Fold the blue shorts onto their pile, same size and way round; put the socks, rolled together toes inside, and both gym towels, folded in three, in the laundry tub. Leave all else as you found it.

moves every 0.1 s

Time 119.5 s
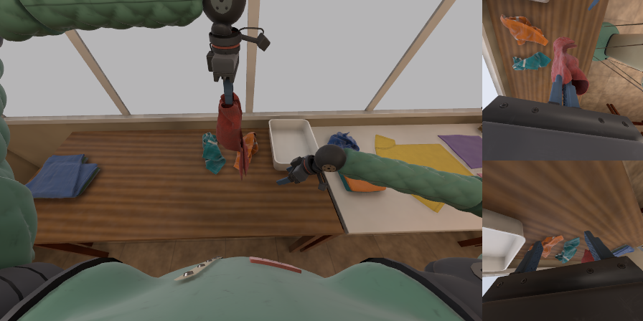C553 R543648341454586522439488422081e681592274 L489568355500600500493500400004e364517341 E500552

L493501500500486500500
L493500500500486500500
L493500500500486500500e496498497
L492500500500486500500
L493501500500487500500
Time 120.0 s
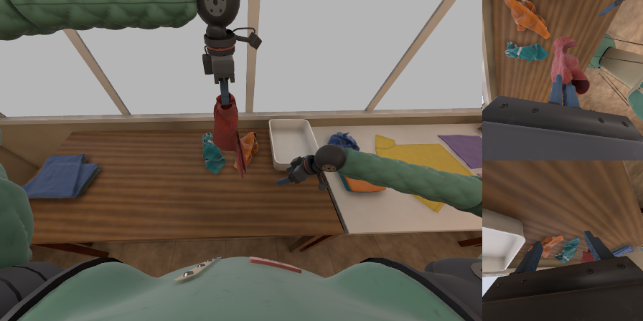C553 R543647341454586522439488422081e682592274 L486569356499600500518500402004e362515338 E500552

L493501500500487500500
L493501500500486500500
L493501500501486500500
L493501500501487500500
L493501500500487499500
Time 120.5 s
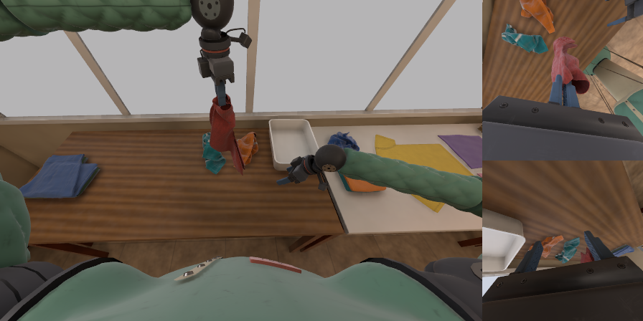C553 R543647341454586522439488422081e682592274 L483570356499600500542501409004e359515336 E500552

L493501500500486499500
L493501500500486500500e497499498
L493500500500487500500e498498498
L494499500500490500500
L496500499500493500500
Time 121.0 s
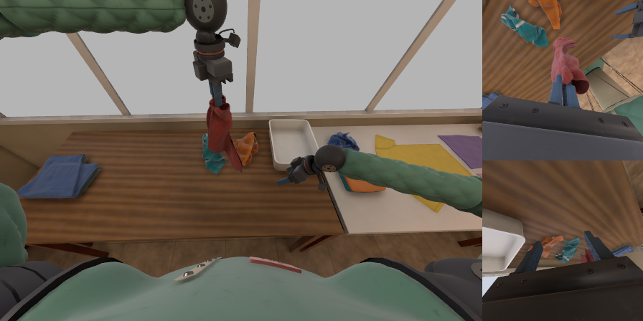C553 R543648341454586522439488422081e682592274 L480571357500600500561500421004e356515334 E500552

L497499499500496500500
L498499499
hold
hold
hold
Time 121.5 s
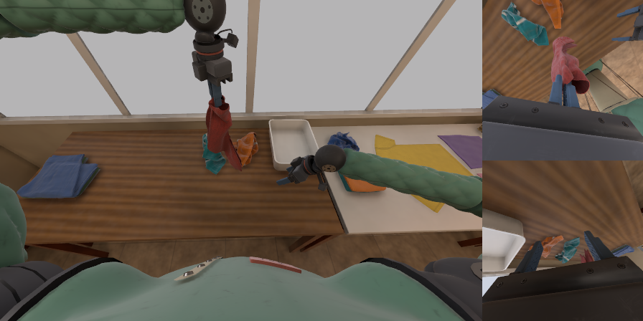C553 R543648341454586522439488422081e682592274 L480571357500600500564500423004e356515334 E500552

hold
hold
hold
hold
R499499500501500500500
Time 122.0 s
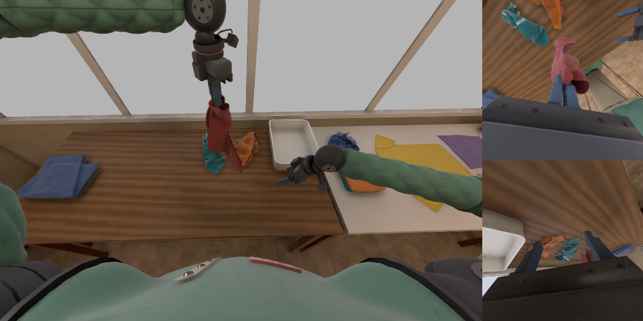C553 R543648341454586522439488422081e682592274 L480571357500600500564500423004e356515334 E500552

R499499502503499499500
R500499504505498499500
R500499505506497498500
R501499507507496497500
R501498509509495497500
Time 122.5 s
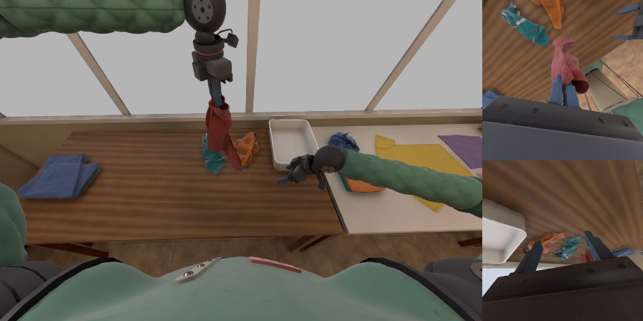C553 R544648344455585528443496418081e681592274 L480571357500600500564500423004e356515334 E500552

R502498512511494497500
R502498513513493496500
R502497514514492495500
R502496516516491494500
R502495518517491493500
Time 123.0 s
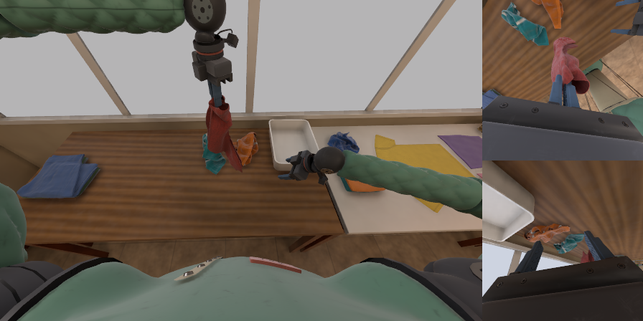C553 R545647352456580542455521413081e682592273 L480571357500600500564500423004e356515334 E500552

R502494518518490492500
R502493518520489490500
R501492519521488489500
R501491519522488488500
R501488519524487487500e497507501
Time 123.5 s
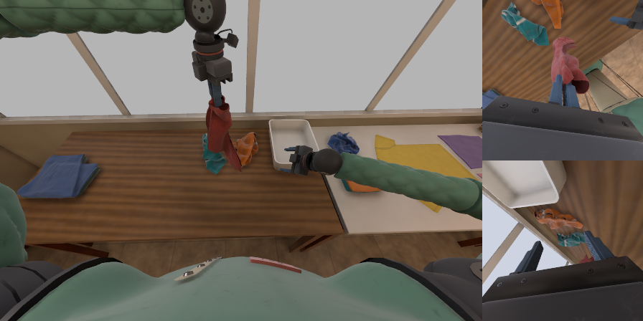C553 R547644362459569560480558421081e681593274 L480571357500600500564500423004e356515334 E500552

R500487517524486486500e498507500
R500485517525486484500e498506501
R499484516526486482500
R498483515527486481500
R497483513528486480500
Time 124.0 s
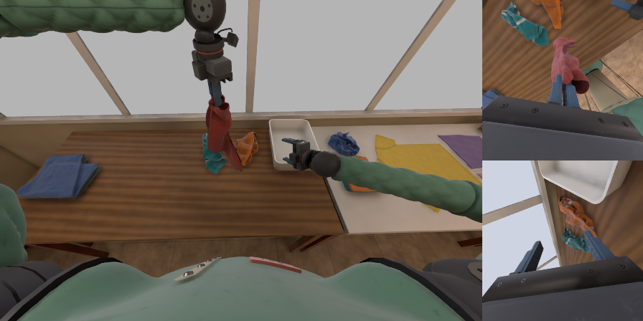C553 R547636372459548577520587456081e681595273 L480571357500600500564500423004e356515334 E500552

R496482510529486478500
R495481507529486477500e496507500
R493481505529487476500
R492482503530487474500
R490482500531488473500
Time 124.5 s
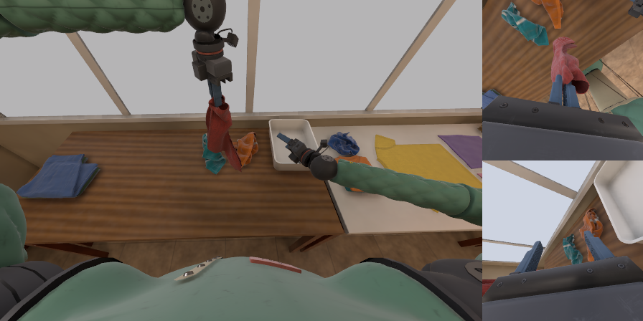C553 R544627376453523585562577513081e681596272 L480571357500600500564500423004e356515334 E500552

R489483498531488473500
R488485495532489472500e497508500
R488486493532490471500e497508499
R486488490533490470500
R486490488533491471500
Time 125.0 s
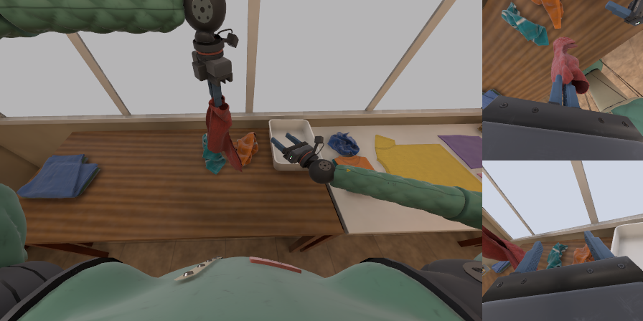C553 R538621374442501581580516557081e680598271 L480571357500600500564500423004e356515334 E500552

R485494486533491471500
R485496485533492471500e497507501
R485499484533493471500e497508500
R485502483533493471500e498507500
R486503483533494472500e497506501
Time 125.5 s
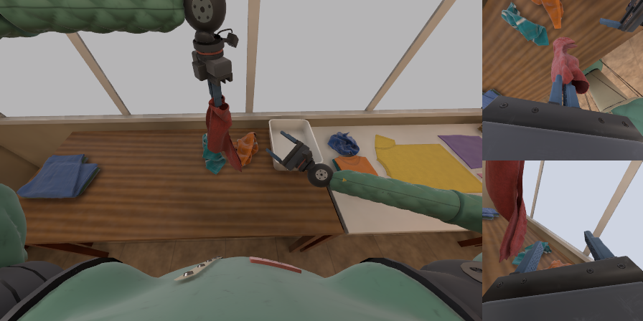C553 R531620366428489568559439553081e680600271 L480571357500600500564500423004e356515334 E500552

R487506482533494473500e497506501
R487509482533494473500e497505502
R488511483532495474500e497505502
R489512484532496475500e497505502
R491514484531496475500e498504502
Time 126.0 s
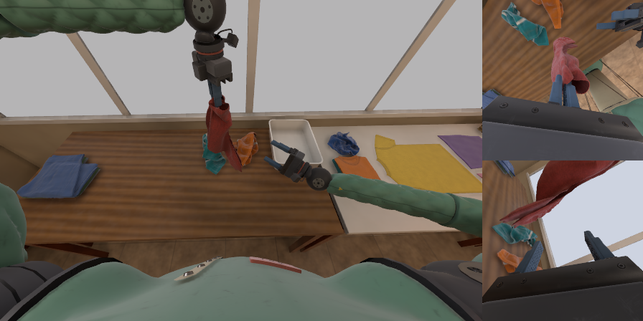C553 R525626358417490554516401505081e679602270 L480571357500600500564500423004e356515334 E500552

R492515485530495476500e498504502
R493515487529495478500e498504502
R493515488529496478500e497503503
R494516489528496479500e498502504
R495516490526496481500
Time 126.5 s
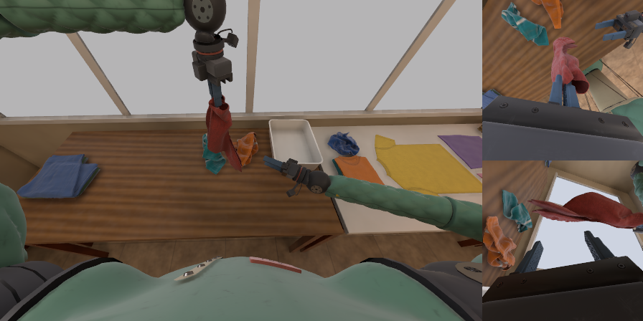C553 R522635351410499544478415453081e679604268 L480571357500600500564500423004e356515334 E500552

R496516491526496481500
R498515492524496482500
R498514493523497484500
R499513494521497486500
R499512495519497487500
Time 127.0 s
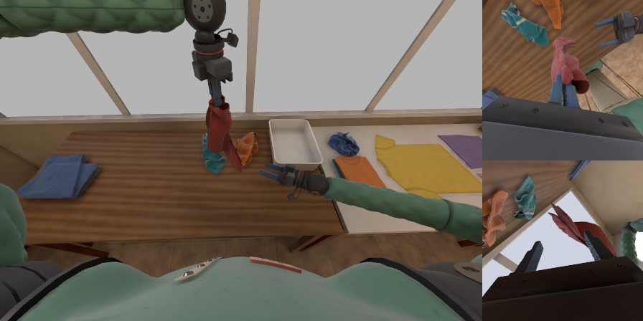C553 R522643348409508540461453421081e678605267 L480571357500600500564500423004e356515334 E500552

R499511496518497487500
R499511496516497488500
R499509496514497490500
R500507497512498492500
R500506498510499493500
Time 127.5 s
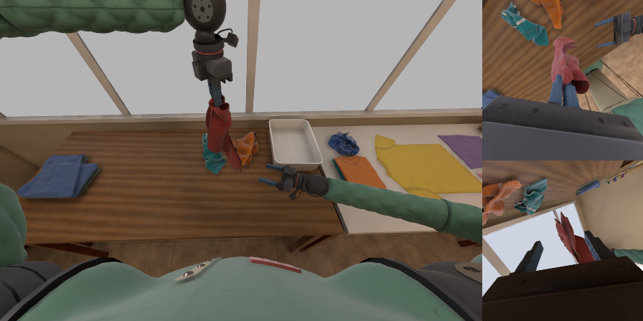C553 R522649347409514539460486410081e678605268 L480571357500600500564500423004e356515334 E500552

R500505498509499494500
R499503498507499495500
R499502499505499496500
R499501499503499498500
hold
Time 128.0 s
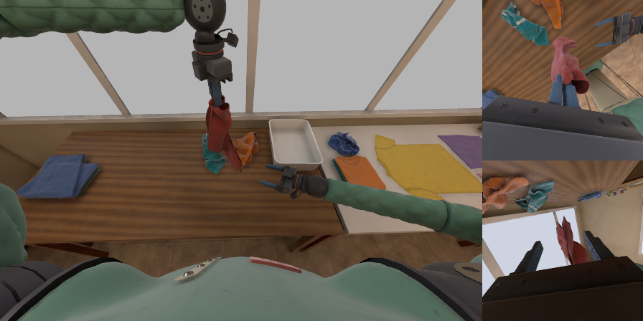C553 R522651347409517539461500408081e678606268 L480571357500600500564500423004e356515334 E500552

hold
R499499498500500499500 L503499497
L507499495
R500500499 L512500493
R500500499500501499500 L515500492
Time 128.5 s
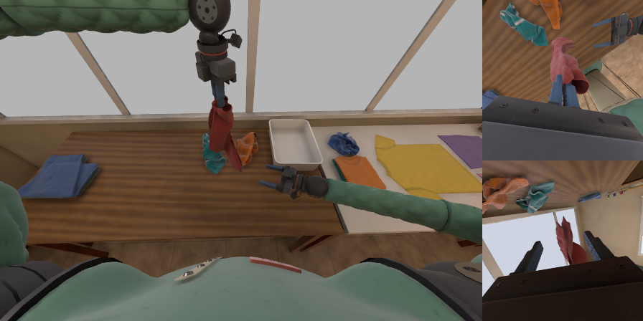C553 R523651347409518539461500408081e678605268 L483571356500600500564500423004e359514336 E500552

R499500499 L516500492
R499500499 L516500492e516496510
R499500499500500499500 L516500491e517498511
R499500499 L515500492e516500511
R499500499 L515501492e517500511
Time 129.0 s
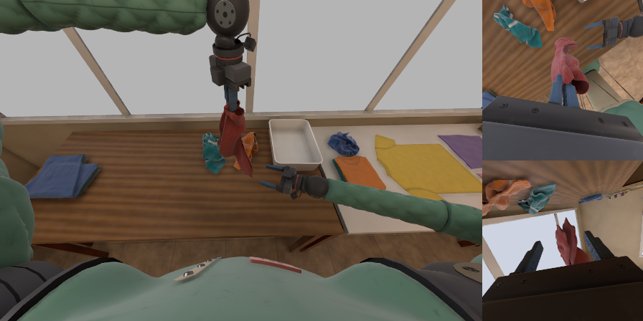C553 R523652347410519539460500408081e678606267 L492572352500600500564500423004e367512341 E500552

R499501499499500499500 L515500492
L516500491
R500500499500501499500 L516500492
R500500499500501499500 L516501492
R499500499 L516500491
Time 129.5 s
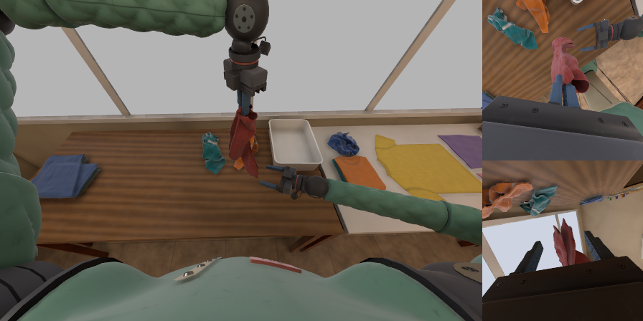C553 R523653347411521540459500409081e678606267 L501573349500600500564500423004e375511345 E500552

R499500499500500499500 L515500492
R499501499 L515500492
R499500499500500499500 L516500492
R499500499 L516500492e520498508
R500500499500501499500 L515500492
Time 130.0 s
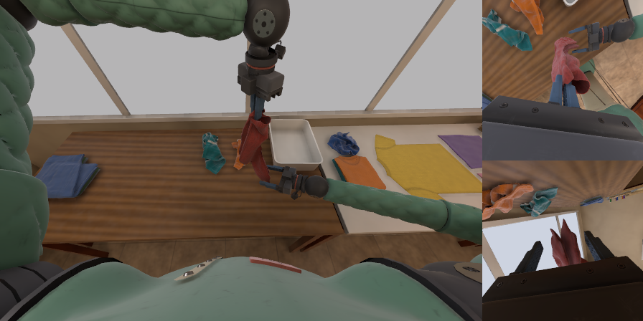C553 R523654347411522540459500409081e678605268 L510574345500600500564500423004e385509349 E500552

R500500499 L516500491
R499500499499500499500 L516500491
R499501499 L515500492
R499500499500500499500 L511500494
R499500499 L507500495
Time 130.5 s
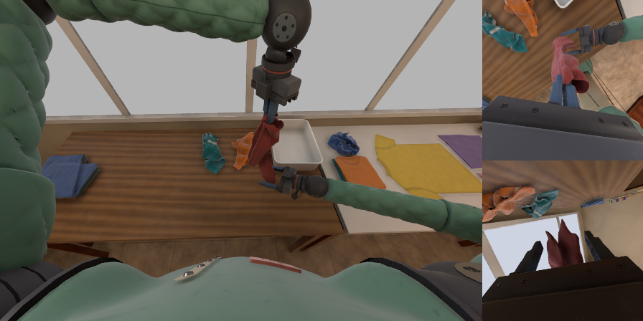C553 R523655348411524540459500409081e678605268 L518575342500600500564500423004e393508353 E500552

L503499497
hold
hold
hold
hold
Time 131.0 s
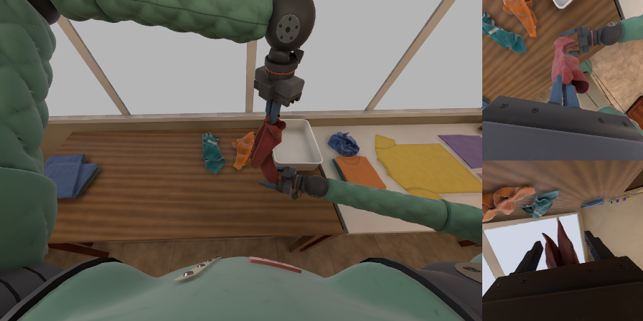C553 R523655348412524540459500409081e678605268 L519575342500600500564500423004e395508353 E500552

hold
hold
hold
hold
hold
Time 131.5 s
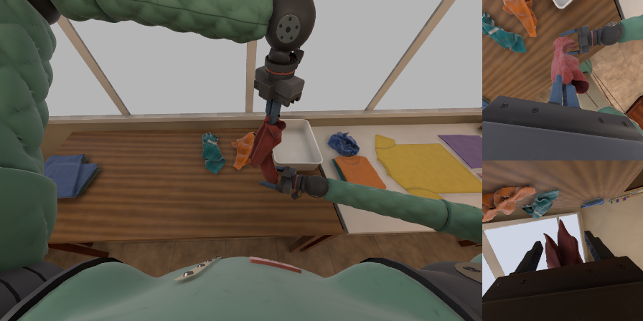C553 R523655348412524540459500409081e678605268 L519575342500600500564500423004e395508353 E500552

hold
hold
hold
hold
hold
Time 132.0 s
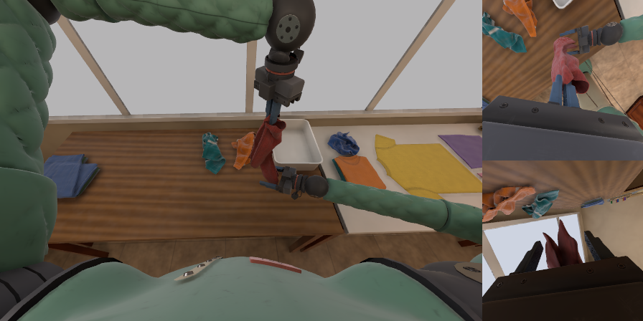C553 R523655348412524540459500409081e678605268 L519575342500600500564500423004e395508353 E500552

hold
hold
hold
R498499499500501500474
hold
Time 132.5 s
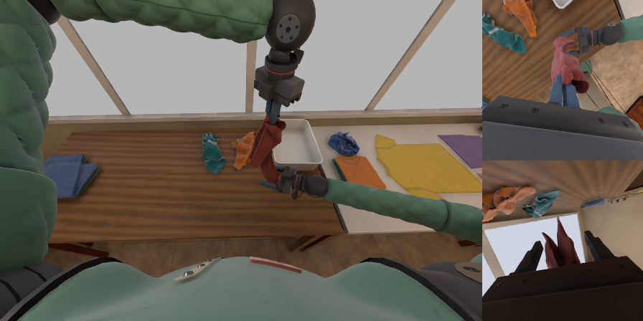C553 R523655348412524541458500409081e678606267 L519575342500600500564500423004e395508353 E500552

R499498498500500500500
R499498498
hold
hold
R499499499500500500475
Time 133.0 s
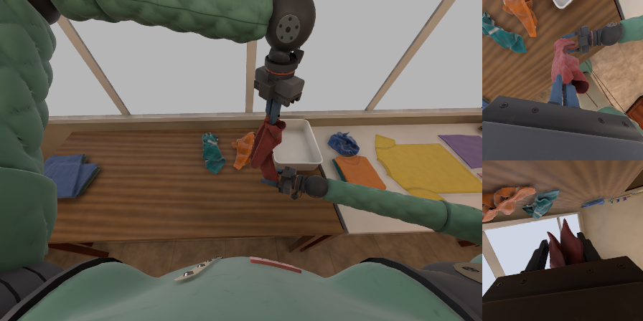C553 R523655348412524541458500409055e678606267 L519575342500600500564500423004e395508353 E500552

hold
hold
hold
R499498498500500500480
hold
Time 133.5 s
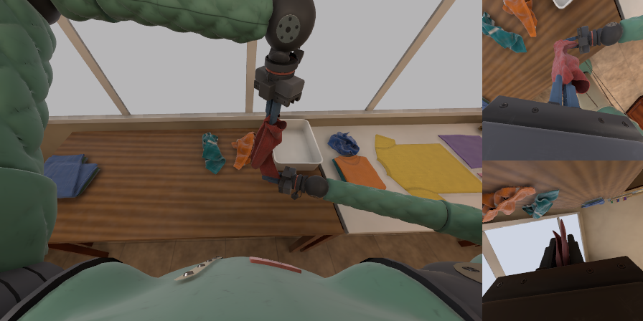C553 R523655348412524540458500409010e678606267 L519575342500600500564500423004e395508353 E500552

hold
hold
R498499499500500500490
hold
hold
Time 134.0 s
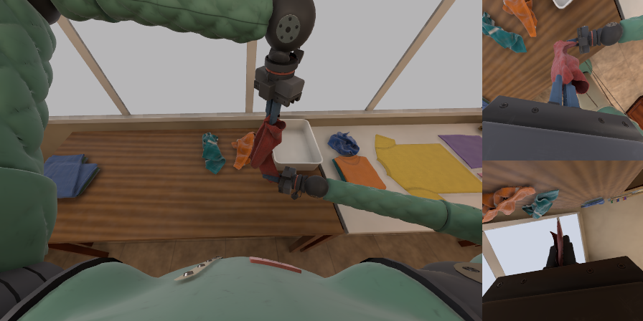C553 R523655348412524540458500409004e678606268 L519575342500600500564500423004e395508353 E500552

hold
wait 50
L498499499500503500500
L498499501500507499500
L498500503501511498500
L498500504501513498500
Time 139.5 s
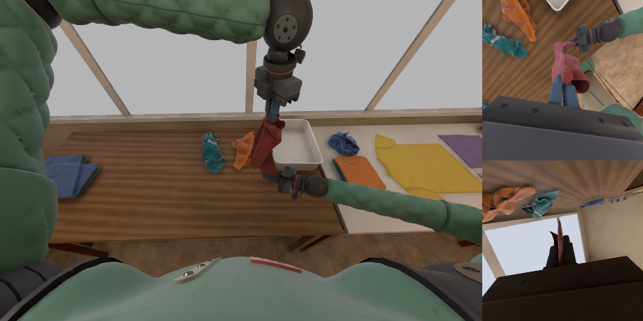C553 R523655348412524540458500409004e677606268 L519575343501600500554500416004e393510353 E500552

L498501504500515498500e497512503
L498501504500515498500e497510502
L498500504500515498500
L499500504501515498500
L499500504501515498500
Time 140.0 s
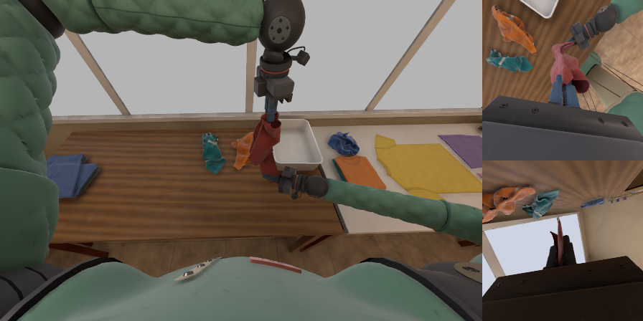C553 R523655348412524540458500409004e678606268 L519576346505600500529499404004e391514354 E500552

L498500504500515498500
L498500504500515498500
L498501504500515498500
L498501504500515498500
L498500504501515498500
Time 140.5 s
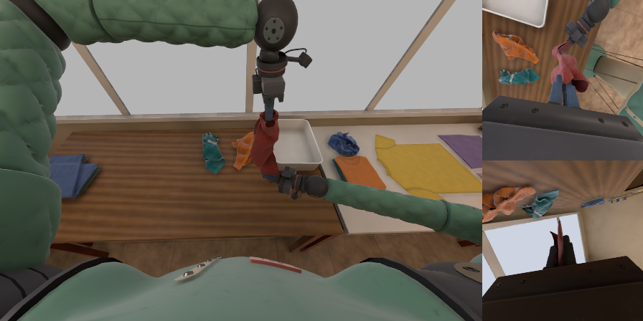C553 R523655348412524540458500409004e678606268 L519577349508600498502498400004e389520354 E500552

L498500503501516497500e497510501
L498500503500515497500
L498500504500515498500
L498501504501515498500
L498501504501515498500
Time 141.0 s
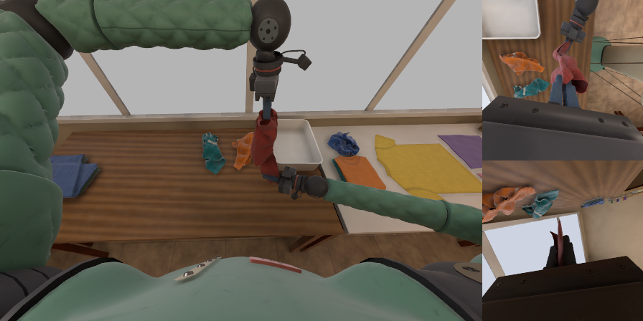C553 R523655348412524540458500409004e678606267 L518578351511599496474499404004e386525355 E500552

L498500504500515498500
L498500502500512499500
L498499501500508499500
hold
hold
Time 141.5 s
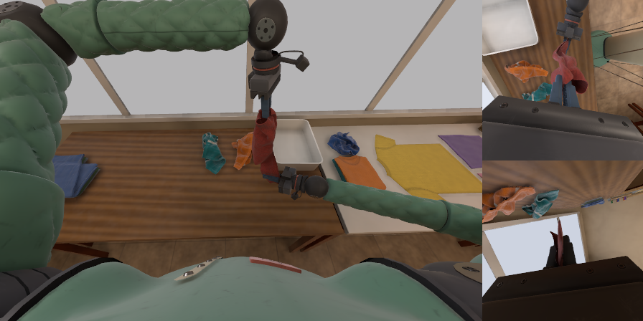C553 R523655347412524540458500409004e678606267 L518579353512599494459500409004e385529355 E500552

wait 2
L499499499
R499499499495502502500 L499500499
R499499499484504507500 L499502499
R499499498476506511500 L500502498
R499498498473507512500 L500503498
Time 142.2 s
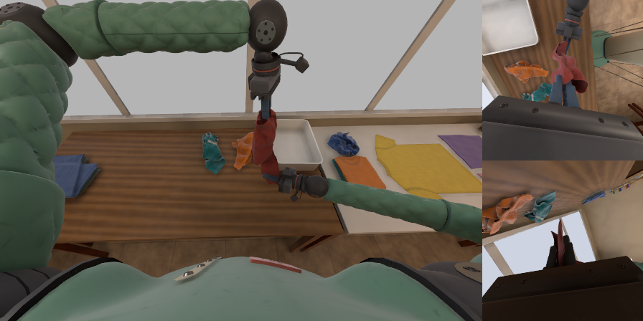C553 R523655348412524540455478413004e678605268 L518580353512599494459500409004e385529355 E500552

R499499498473508512500 L500503498
R499499499474508512500 L500503498
R498498498474507513500 L500502498
R498498498473507513500 L500502499
R498499499473507512500 L500503499
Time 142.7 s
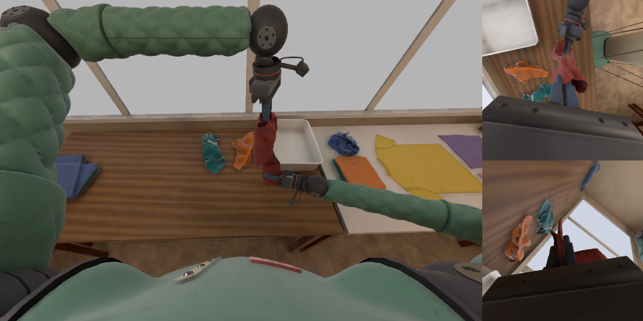C553 R523655348412524540455431443004e678606267 L519582353512599494459500409004e386530356 E500552

R498499499473507512500 L500503499e503503502
R498498498473507512500 L500502499e501500501
R498498498474507512500 L499502498e501502501
R497499497474507512500 L500503498e502506502
R497498498473508513500 L500503498
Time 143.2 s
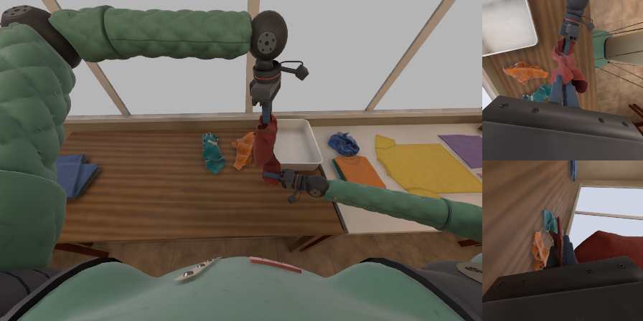C553 R524655348411524539470405490004e678604269 L519584353512599494459500409004e386530356 E500552

R497498498473508513500 L500503499
R497498498473507512500 L500503499
R496498498474507512500 L500503499
R496498498473507512500e499489517 L500503499
R496498497473507513500e499487519 L500502498
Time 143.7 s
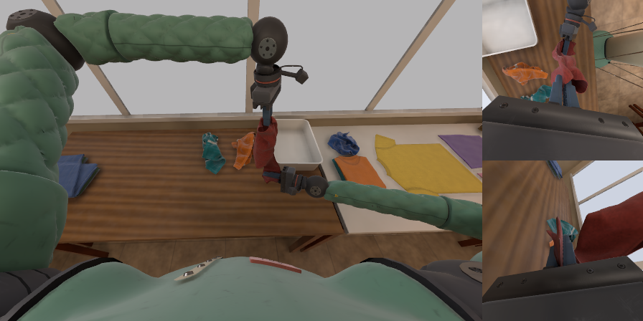C553 R523655347411524539493409540004e678602271 L520586353512599494459499409004e387532356 E500552

R497497498474507512500e500486518 L500502498
R496498497473507512500 L500503498
R496497498473507512500 L500502498
R496497498473507512500 L500502498
R497498498473507512500 L500503499
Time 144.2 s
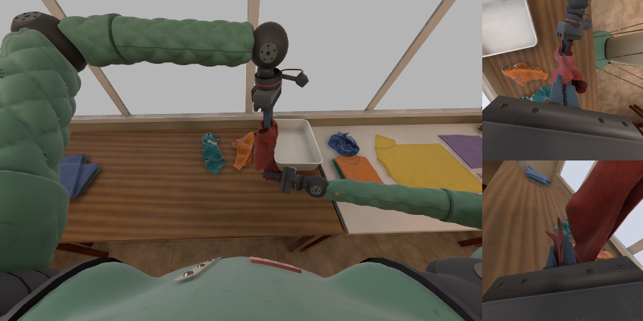C553 R524655347411523539519440578004e679596276 L520588353512599494459500409004e388533356 E500552

R497498498474507512500 L499503499
R497498498474507512500 L499503499
R497498498473508512500 L500503498
R497498498473508512500 L500503498
R497498498479506510500
